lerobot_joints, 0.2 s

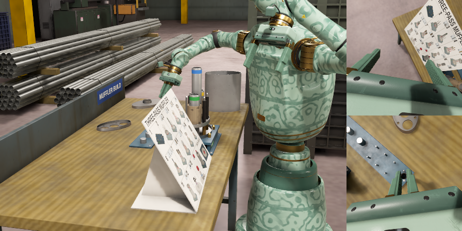R joints 109 95 -113 123 -122 53 1, 459 -407 110, 51 17 -84, 32 -95 0, 13. L joints 103 83 -49 118 -147 137 -5, 442 448 388, 50 16 -85, 30 -95 0, 110. Torso joints 247. Base. Camera 1129 1540 602, -33 -90 -28, -94 35 -1
{"right_j1.pos": 109.1, "right_j2.pos": 95.0, "right_j3.pos": -113.0, "right_j4.pos": 123.3, "right_j5.pos": -121.6, "right_j6.pos": 52.8, "right_j7.pos": 1.1, "right_grip.pos": 12, "left_j1.pos": 102.9, "left_j2.pos": 82.6, "left_j3.pos": -49.0, "left_j4.pos": 117.6, "left_j5.pos": -147.4, "left_j6.pos": 137.1, "left_j7.pos": -4.8, "left_grip.pos": 100, "t1.pos": 247.4, "forward.pos": 0.0, "left.pos": 0.0, "turn_left.pos": 0.0}

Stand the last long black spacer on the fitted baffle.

{"right_j1.pos": 110.3, "right_j2.pos": 95.2, "right_j3.pos": -109.7, "right_j4.pos": 124.1, "right_j5.pos": -118.3, "right_j6.pos": 57.2, "right_j7.pos": -4.1, "right_grip.pos": 9, "left_j1.pos": 102.9, "left_j2.pos": 82.6, "left_j3.pos": -49.0, "left_j4.pos": 117.6, "left_j5.pos": -147.4, "left_j6.pos": 137.1, "left_j7.pos": -4.8, "left_grip.pos": 100, "t1.pos": 247.4, "forward.pos": 0.1, "left.pos": 0.2, "turn_left.pos": 0.0}
